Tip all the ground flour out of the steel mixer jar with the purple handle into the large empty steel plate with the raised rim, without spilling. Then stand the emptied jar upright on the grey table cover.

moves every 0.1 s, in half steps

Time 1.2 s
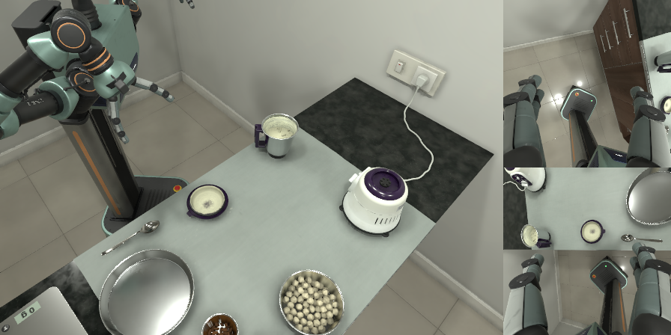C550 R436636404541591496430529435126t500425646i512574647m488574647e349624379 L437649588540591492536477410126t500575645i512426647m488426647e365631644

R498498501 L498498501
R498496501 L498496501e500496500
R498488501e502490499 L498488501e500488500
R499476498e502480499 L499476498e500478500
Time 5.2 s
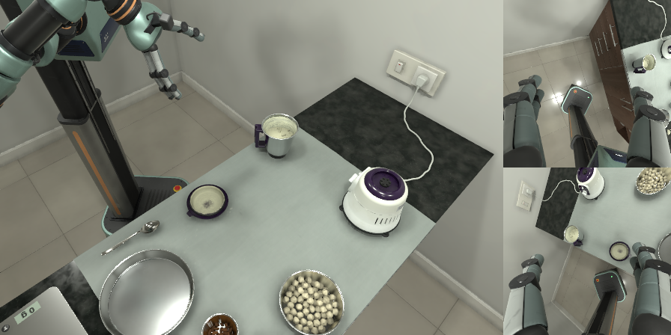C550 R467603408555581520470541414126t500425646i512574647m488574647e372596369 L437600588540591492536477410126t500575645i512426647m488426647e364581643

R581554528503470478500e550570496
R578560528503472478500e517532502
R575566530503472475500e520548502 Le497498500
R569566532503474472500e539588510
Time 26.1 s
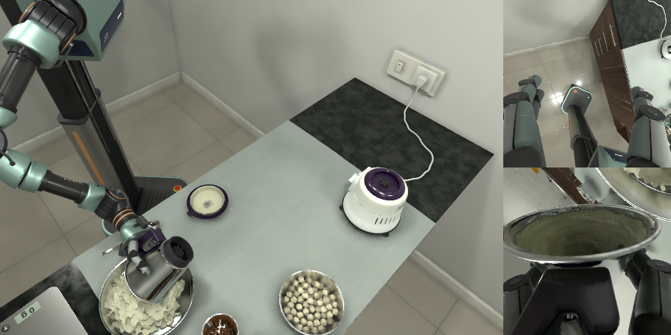C550 R447696335570509429543574552095t500440646i512553647m488550647e351633377 L437600587540591492536477410126t500575645i512426647m488426647e365582644

R502496503478498530500
R505498506478498530500
R506498508478498530500
R510498510478496530500
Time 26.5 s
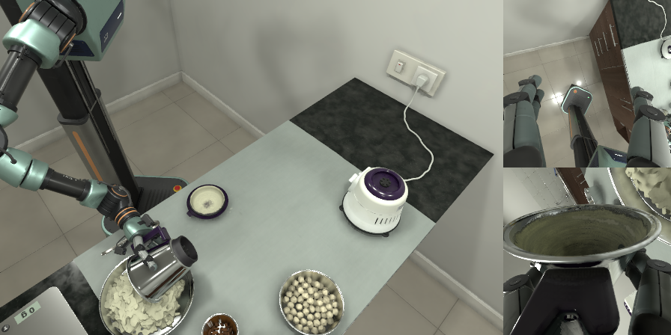C550 R448696335569513428524589540095t500440646i512553647m488551647e353631376 L437600587540591492536477410126t500575645i512426647m488426647e365582644

R512498509478494527500
R513500510477494529500
R514500512475494527500
R517500515475492527500
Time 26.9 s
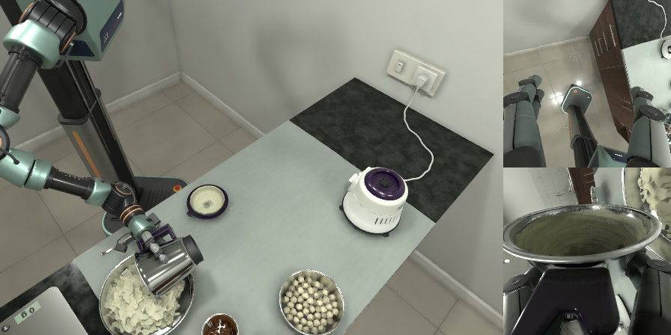C550 R451697337569515429506596526095t500440646i512553647m488551647e352635377 L437600587540591492536477410126t500575645i512426647m488426647e365582644

R517500515475490527500
R517500515474490525500
R520500515476488524500
R520502515476488524500
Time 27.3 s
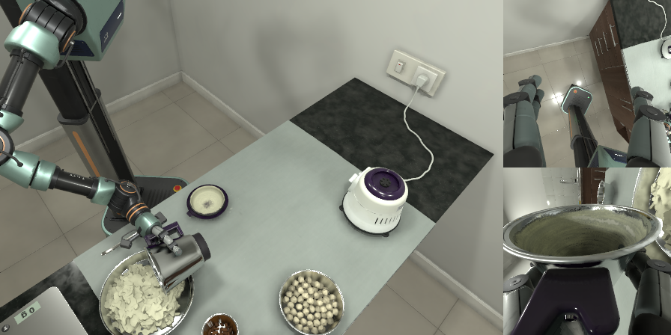C550 R455698340571516431484599506095t500440646i512553647m488551647e351640380 L437600587540591492536477410126t500575645i512426647m488426647e365582644

R520500515473488524500
R521500517475488523500
R522500518475488523500
R521500517475488523500
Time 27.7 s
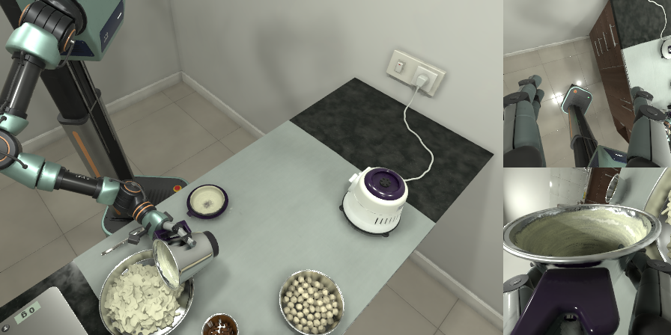C550 R460698343574515434468593485095t500440646i512553647m488551647e351645383 L437600587540591492536477410126t500575645i512426647m488426647e365582644

R521500517472486522500
R524498517473486521500
R524500517473486521500
R524500517473484521500
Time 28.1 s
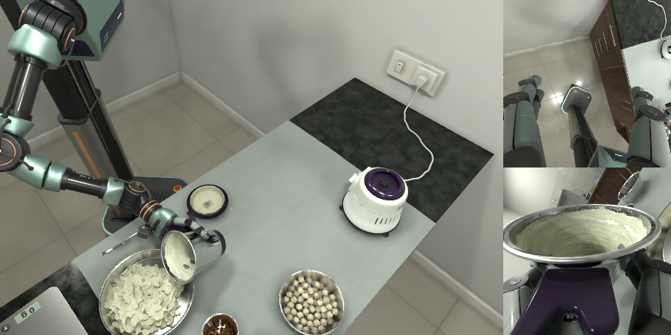C550 R465699346577514438457584466095t500440646i512553647m488551647e352650385 L437600587540591492536477410126t500575645i512426647m488426647e365582644

R522500518473484521500
R522498518473486521500
R521498517473486521500
R522498515473486521500
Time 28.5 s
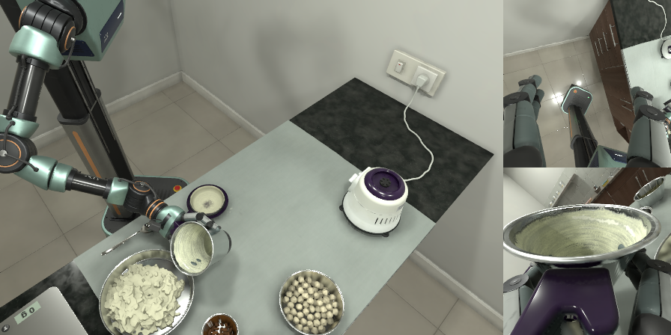C550 R471700350582515444449565443095t500440646i512553647m488550647e354652387 L437600587540591492536477410126t500575645i512426647m488426647e365582644

R522500515473486521500
R521498517472486519500
R520498515472486519500
R520498515473486521500
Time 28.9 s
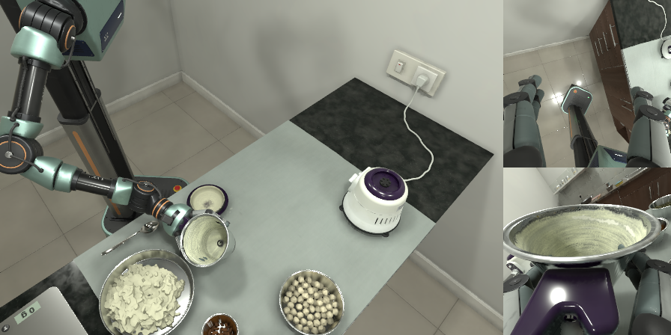C550 R476701353585516449448544427095t500440646i512553647m488550647e356655389 L437600587540591492536477410126t500575645i512426647m488426647e365582644

R520498515473486521500
R517500515472486522500
R518504514472488522500
R520512515473486521500
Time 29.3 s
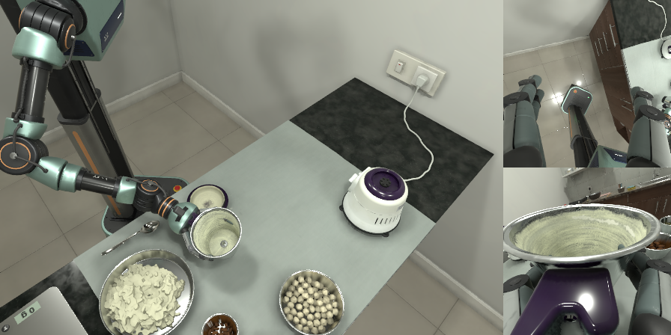C550 R480702355586520454450519415095t500440646i512553647m488550647e358657390 L437600588540591492536477410126t500575645i512426647m488426647e365582644

R520520515475486520500
R514538512481488515500
R510552510489490509500
R505550506495494507500
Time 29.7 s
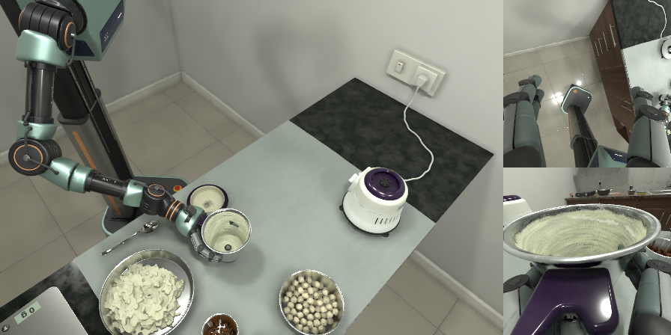C550 R484710358588523458457501410095t500439646i512553647m488550647e361664396 L437600588540591492536477410126t500575645i512426647m488426647e365582644

R500534503
R496518501
R496508501
R496502501
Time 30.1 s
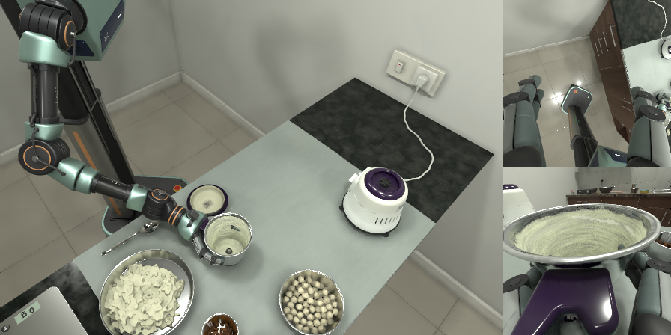C550 R485715358588524459458500409095t500439646i512553647m488550647e363667399 L438600588540591492536477410126t500575645i512426647m488426647e365582644

hold
hold
R497502500500500500500t500530500i500473498m500473497
Rt500510501i500491500m500491500
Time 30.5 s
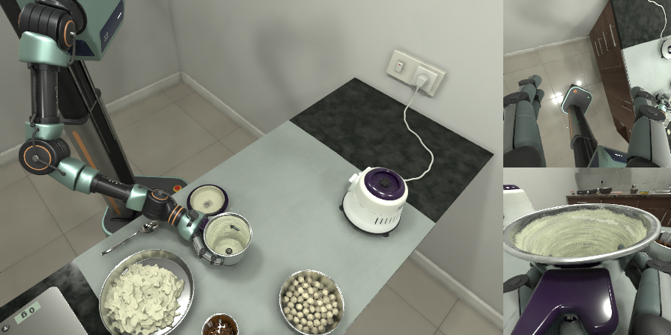C550 R485715358588523459458499409095t500439646i512553647m488550647e363667399 L437600588540591492536477410126t500575645i512426647m488426647e365582644

Rt500499500i500501500m500501500
Rt500498500i500502500m500502500
Rt500497500i500503500m500503500
Rt500497500i500504500m500504500
Rt500491500i500512500m500514500
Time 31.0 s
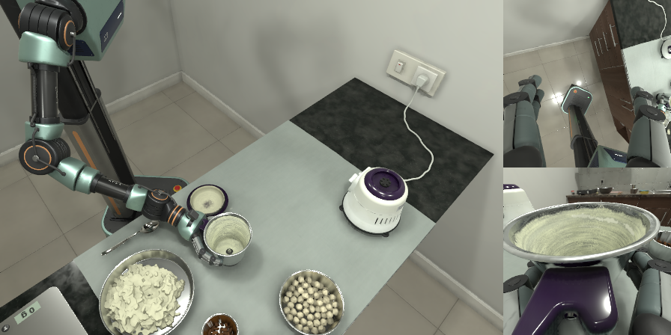C550 R484715358588524459458500409103t500435645i512557647m488554647e363667399 L437600588540591492536477410126t500575645i512426647m488426647e365582644

Rt500491501i500516500m500520500
hold
Rt500496500i500507500
Ri500502500
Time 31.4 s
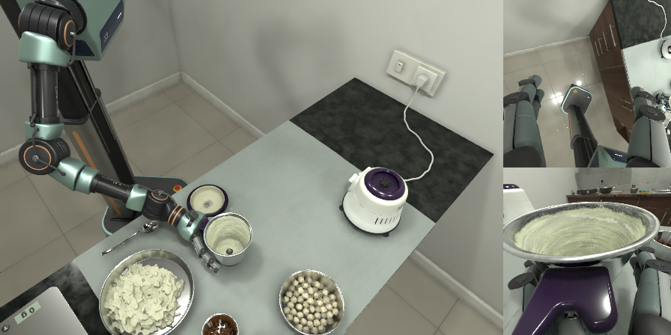C550 R484715358588524459458500409126t500426646i512573647m488574647e363667399 L437600588540591492536477410126t500575645i512426647m488426647e365582644

hold
hold
R492498503
R481498508
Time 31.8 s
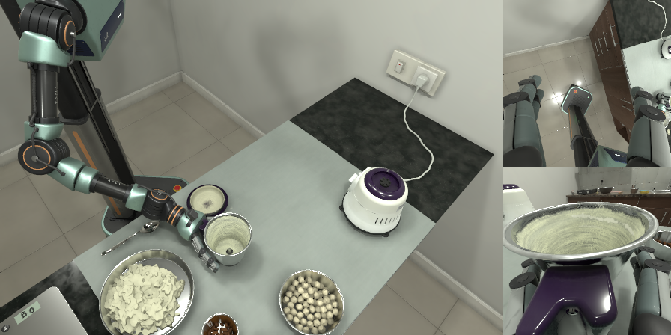C550 R484715359588524459458500409126t500424645i512574647m488574647e363667399 L437600588540591492536477410126t500575645i512426647m488426647e365582644

R462494517
R447484524
R435472528
R430462530
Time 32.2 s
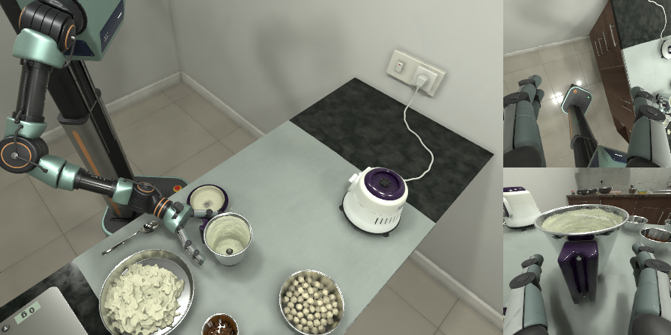C550 R473712364588524459457500409126t500424645i512574647m488574647e353661395 L437600588540591492536477410126t500575645i512426647m488426647e365582644

R432454530
R437446530
R446444525
R452444523
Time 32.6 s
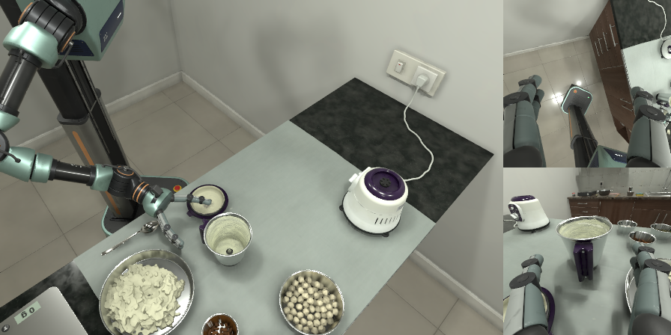C550 R460701370588524459458500409126t500424645i512574647m488574647e347641382 L437600588540591492536477410126t500575645i512426647m488426647e365582644

R465456517
R479470512
R488482504
R492488503
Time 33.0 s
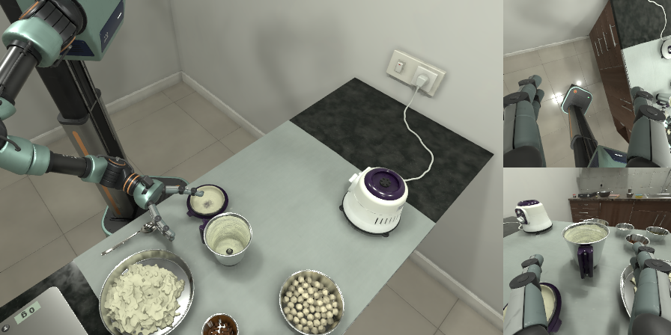C550 R455696372588524459458500409126t500424645i512574647m488574647e357622372 L437600588540591492536477410126t500575645i512426647m488426647e365582644

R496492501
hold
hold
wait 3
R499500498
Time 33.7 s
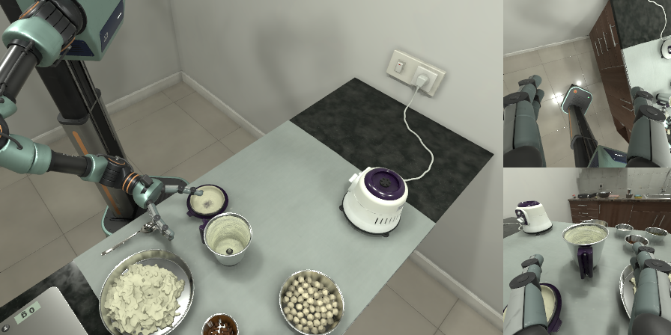C550 R455695372588524459458500409126t500424645i512574647m488574647e359620371 L437600588540591492536477410126t500575645i512426647m488426647e365582644

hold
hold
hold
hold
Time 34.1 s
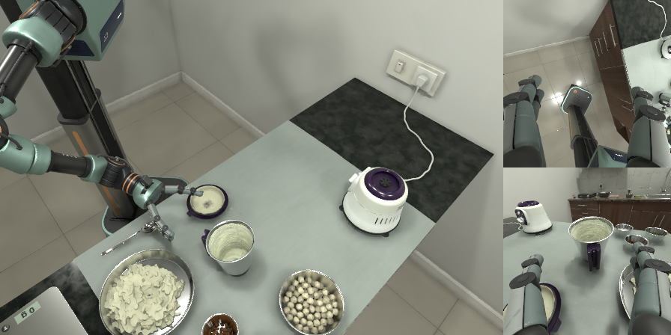C550 R455695372588524459458500409126t500424645i512574647m488574647e359621372 L437600588540591492536477410126t500575645i512426647m488426647e365582644

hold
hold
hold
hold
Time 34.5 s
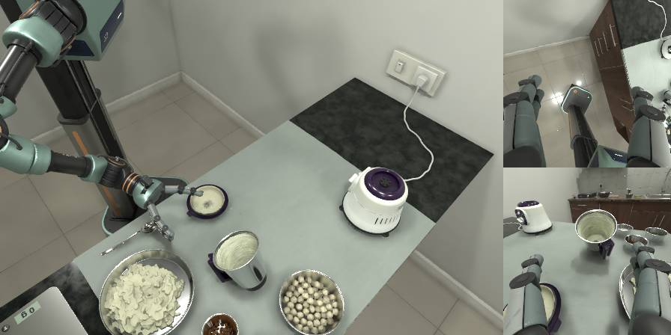C550 R455695372588524459458500409126t500424645i512574647m488574647e359621372 L437600588540591492536477410126t500575645i512426647m488426647e365582644

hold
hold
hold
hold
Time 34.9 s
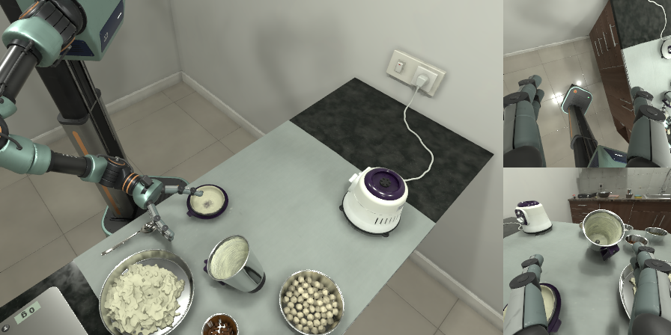C550 R455695372588524459458500409126t500424645i512574647m488574647e359621372 L437600588540591492536477410126t500575645i512426647m488426647e365582644

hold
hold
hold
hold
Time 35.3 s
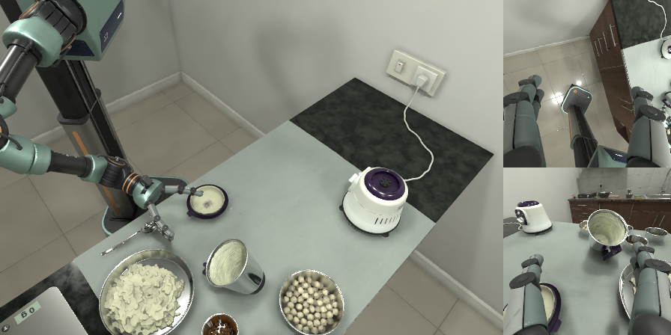C550 R455695372588524459458500409126t500424645i512574647m488574647e359621372 L437600588540591492536477410126t500575645i512426647m488426647e365582644

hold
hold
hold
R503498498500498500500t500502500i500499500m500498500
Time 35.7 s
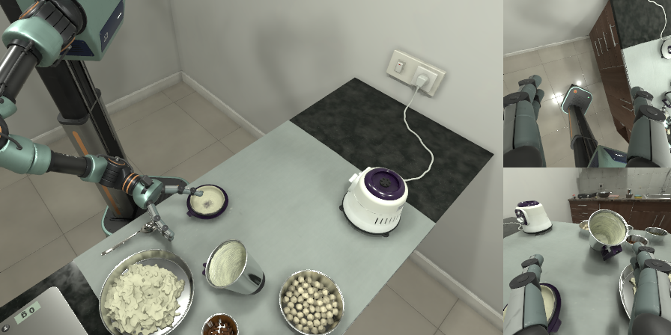C550 R455695372588524459458500409126t500424645i512573647m488574647e359621372 L437600588540591492536477410126t500575645i512426647m488426647e365582644

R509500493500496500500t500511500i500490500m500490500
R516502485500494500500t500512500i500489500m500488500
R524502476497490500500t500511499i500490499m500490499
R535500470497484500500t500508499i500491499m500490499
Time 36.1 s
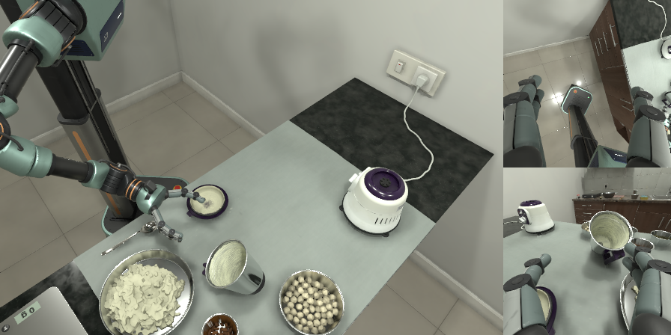C550 R459696369590524463462499407108t500436646i512562647m488562647e360620371 L437600588540591492536477410126t500575645i512426647m488426647e365582644

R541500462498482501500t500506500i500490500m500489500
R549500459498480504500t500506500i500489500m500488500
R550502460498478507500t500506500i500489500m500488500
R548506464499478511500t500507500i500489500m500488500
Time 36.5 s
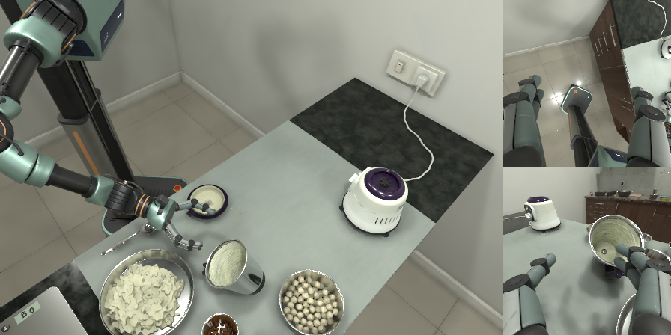C550 R470697360594526478478497403085t500445645i512548647m488547647e362622371 L437600588540591492536477410126t500575645i512426647m488426647e365582644

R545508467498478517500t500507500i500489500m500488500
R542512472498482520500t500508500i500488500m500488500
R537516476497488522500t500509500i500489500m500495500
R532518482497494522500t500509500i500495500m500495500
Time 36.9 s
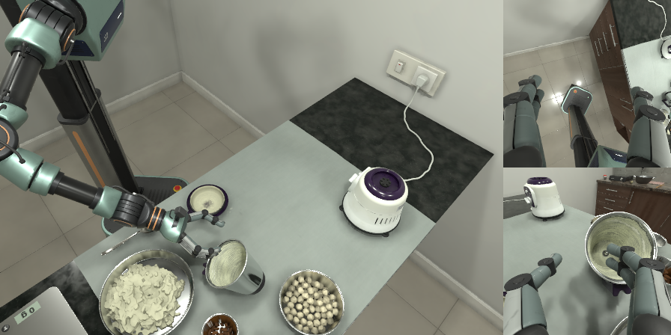C550 R479700354591540488490493401064t500455646i512535647m488536647e362630374 L437600588540591492536477410126t500575645i512426647m488426647e365582644

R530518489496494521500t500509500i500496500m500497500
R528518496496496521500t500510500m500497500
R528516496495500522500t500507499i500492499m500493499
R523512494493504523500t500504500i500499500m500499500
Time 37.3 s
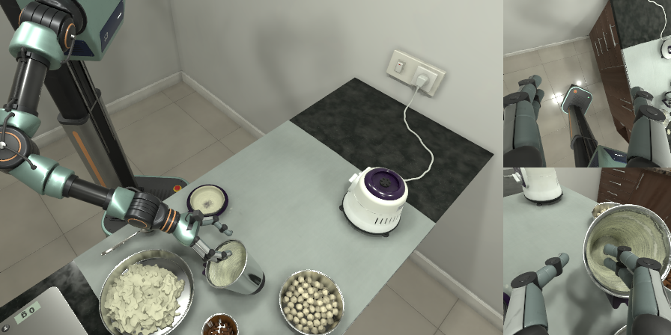C550 R485704353584553488493489401049t500465645i512531647m488531646e365640377 L437600588540591492536477410126t500575645i512426647m488426647e365582644

R515508493491504525500t500510498i500492498m500492498
R508504497492500522500t500501500i500503500m500502500
R502500499495500517500i500503500
R499498498496500511500t500496501
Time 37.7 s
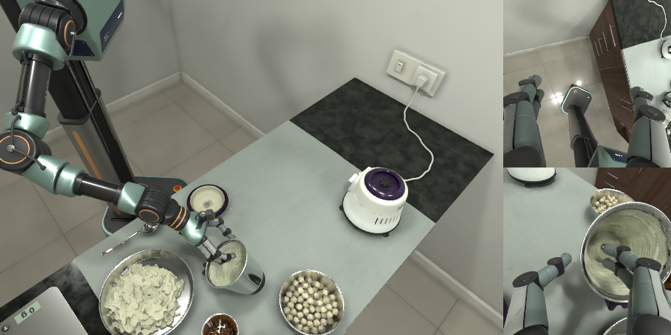C550 R487706352576563485494483402045t500468645i512531646m488530646e369644379 L438600588540591492536477410126t500575645i512426647m488426647e365582644

R497498500496500508500
hold
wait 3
Rt500505500i500495500m500496500
hold
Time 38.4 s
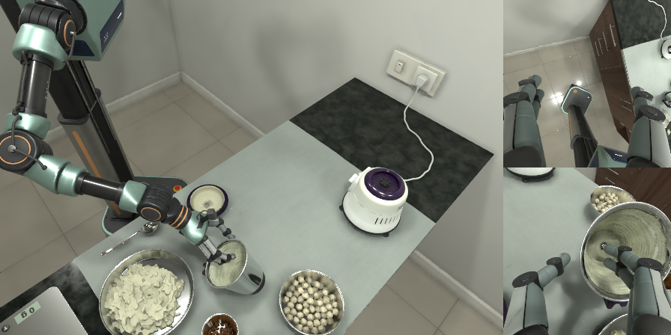C550 R487706352574565484494482402048t500467645i512532646m488532646e369644379 L437600588540591492536477410126t500575645i512426647m488426647e365582644

Rt500505500m500496500
Rt500505500i500495500m500496500
Rt500505500i500495500m500496500
Rt500505500m500496500
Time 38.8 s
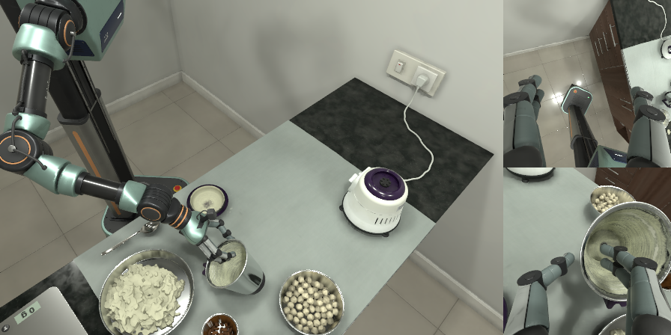C550 R487706352574565484494482402036t500473645i512526646m488527646e369644379 L437600588540591492536477410126t500575645i512426647m488426647e365582644

Rt500505500i500496500m500496500
Rt500505500i500496500m500496500
Rt500505500i500496500m500496500
Rt500505500i500496500m500496500
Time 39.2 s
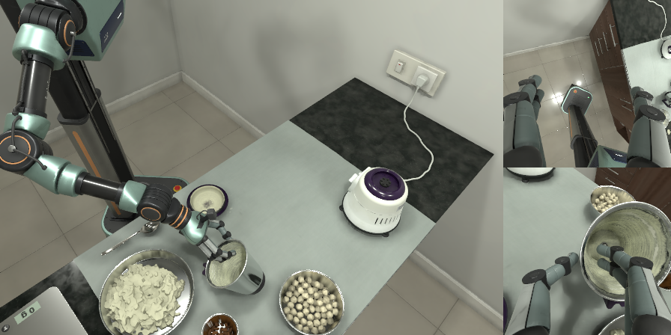C550 R487706352574565484494482402026t500479645i512522646m488523646e369644379 L437600588540591492536477410126t500575645i512426647m488426647e365582644

Rt500505500i500496500m500496500
Rt500505500i500496500m500496500
Rt500505500i500496500m500496500
Rt500505500i500496500m500496500
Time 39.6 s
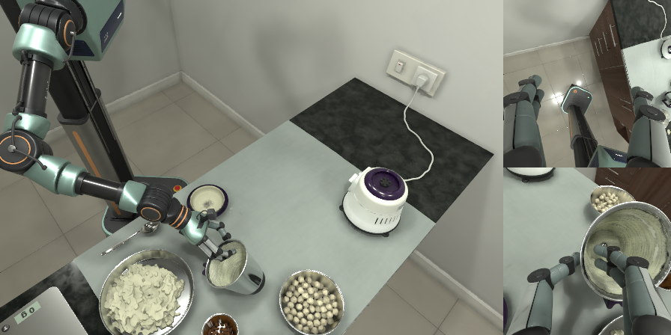C550 R487706352574565484494482402015t500485645i512517646m488518646e369644379 L437600588540591492536477410126t500575645i512426647m488426647e365582644

Rt500505500i500496500m500496500
Rt500505500i500496500m500496500
Rt500505500i500496500m500496500
Rt500505500i500496500m500496500
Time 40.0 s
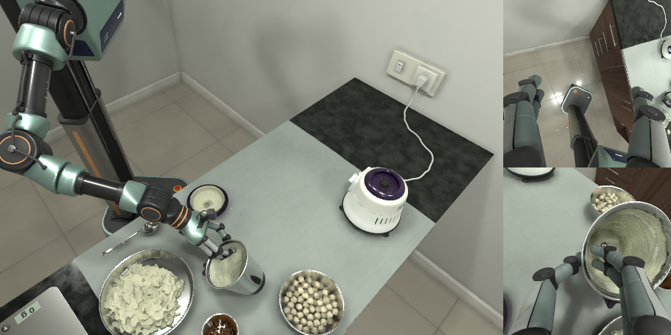C550 R487706352574565484494482402004t500491645i512512646m488513646e369644379 L437600588540591492536477410126t500575645i512426647m488426647e365582644

Ri500495500m500496500
Rt500499500i500495500m500501500
Rt500507497i500496498m500496498
Rt500515492i500491495m500490496
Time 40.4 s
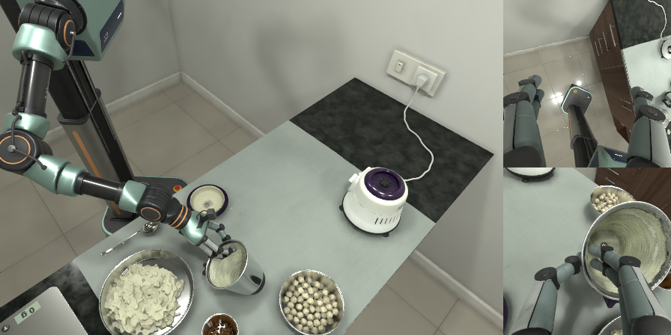C550 R486706352574565484494482402001t500493646i512510647m488511646e369644379 L437600588540591492536477410126t500575645i512426647m488426647e365582644

Rt500519490i500488494m500487495
Ri500487494
Rm500487495
Rt500517491i500486494
Rt500518490m500487494
Rm500486494
hold
Rt500519489i500485493
hold
R497496502
hold
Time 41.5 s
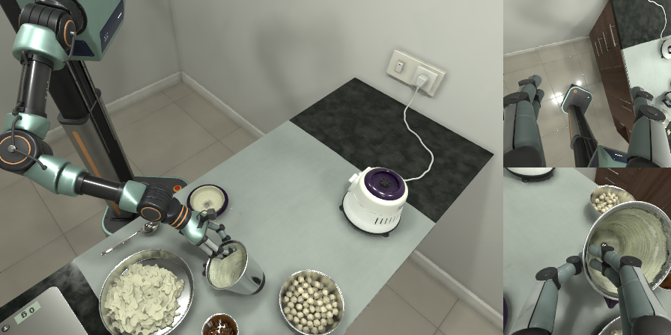C550 R487706352574565484494482402000t500495645i512509646m488511646e369644379 L437600588540591492536477410126t500575645i512426647m488426647e365582644

hold
R498496501500500503500
R501494502501500507500
R508492501501500512500
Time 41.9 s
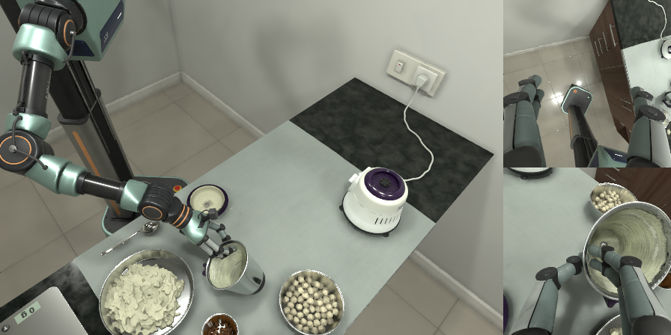C550 R487706352571568484495482402000t500495645i512510646m488510646e370644379 L437600588540591492536477410126t500575645i512426647m488426647e365582644

R513488500501500517500
R516488500502500522500
R518488501500498526500
R521490501500498526500
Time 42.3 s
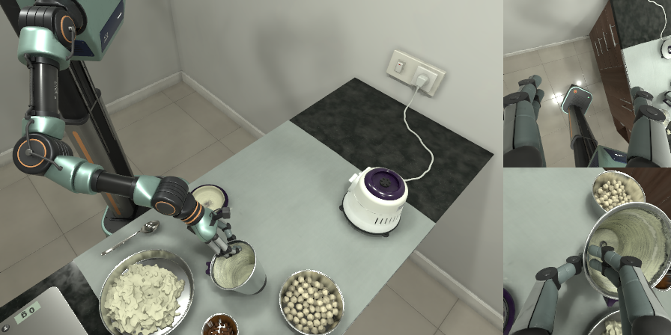C550 R491704352560579485499482402000t500495645i512509646m488510646e378648381 L437600588540591492536477410126t500575645i512426647m488426647e365582644

R521490501500500526500
R521492501501502527500
R518494501501500527500
R518498501501500527500
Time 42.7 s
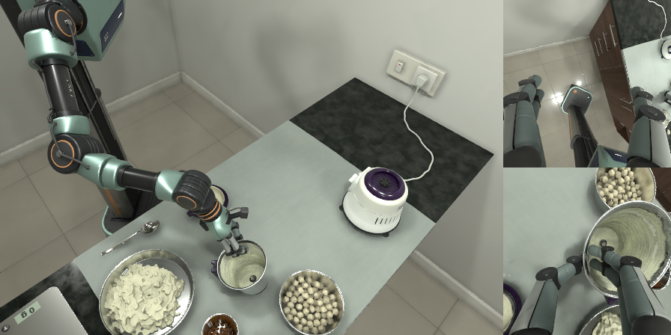C550 R495704352544589486502483401000t500495645i512509646m488511646e393653388 L437600588540591492536477410126t500575645i512426647m488426647e365582644

R518500501500500526500m500485493
R517502499500500523500
R514502499499500521500
R510504500499502518500
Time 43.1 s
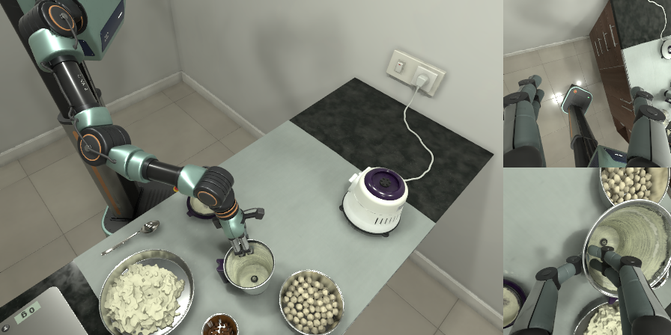C550 R499704352529595486505484401000t500495645i512509645m488511646e408652394 L437600588540591492536477410126t500575645i512426647m488426647e365582644

R507504499500502513500
R502504499502500509500
R499504498499500506500
hold
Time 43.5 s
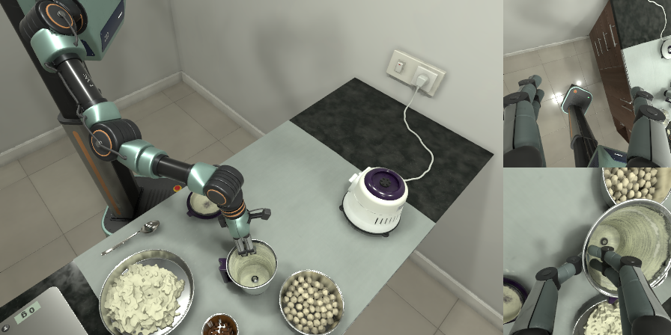C550 R500704352524596486506484401000t500495645i512509645m488511646e415650397 L437600588540591492536477410126t500575645i512426647m488426647e365582644

hold
hold
R499500498500500500500
hold
hold
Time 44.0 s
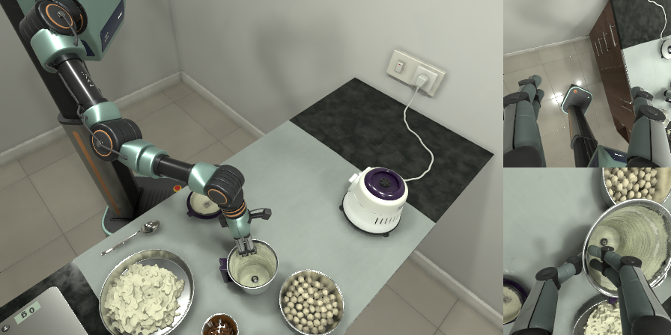C550 R500704352524596486506484402000t500495645i512509645m488511646e415650397 L437600588540591492536477410126t500575645i512426647m488426647e365582644

hold
hold
R497498500
Ri500487494m500484492
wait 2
Rt500515492i500489496m500487494
Rt500506497i500496498m500495498
Rt500499500i500501500m500501500
Rt500498500i500502500m500502500
Rt500497500i500503500m500503500
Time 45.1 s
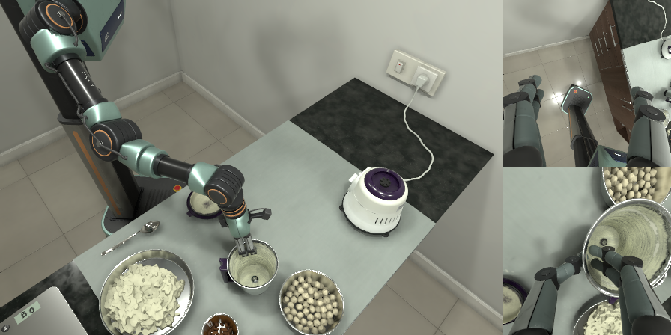C550 R500704352524596485506484402002t500493645i512511646m488513646e415650397 L437600588540591492536477410126t500575645i512426647m488426647e365582644

Rt500496500i500504500m500504500
Rt500486500i500511500m500512500
Rt500479500i500519501m500519500
Ri500514501m500518500
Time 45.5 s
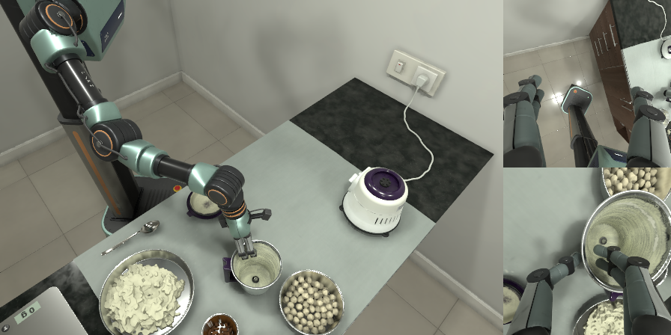C550 R500705352524596486506484401024t500480645i512520646m488523647e415650397 L437600588540591492536477410126t500575645i512426647m488426647e365582644

Rm500508500
Rt500496500i500503500m500499500
Rm500497500
hold
R497492500
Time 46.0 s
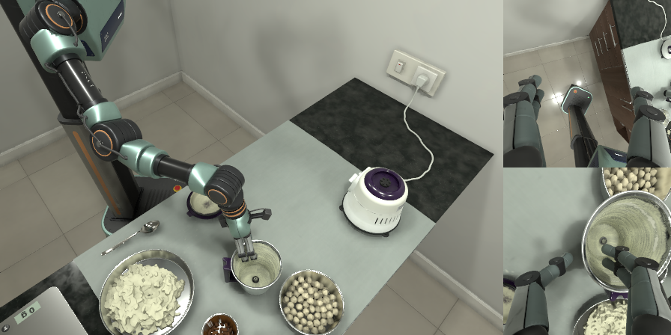C550 R500704352524596486506484402042t500470645i512529647m488530647e415650397 L437600588540591492536477410126t500575645i512426647m488426647e365582644

R494484499
R491468502
R489452506
R486434511
